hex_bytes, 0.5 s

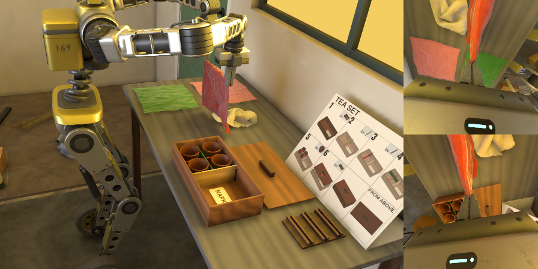R 135 556 1236, 0 100 0, 93 1 36, 2. L 53 556 1441, 0 100 0, -93 0 -37, 2. Base. Camera 803, 4 53 84, 100 -7 0

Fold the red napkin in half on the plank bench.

7FD7D5770800800800FFF7FA825777800800800FFF800800800
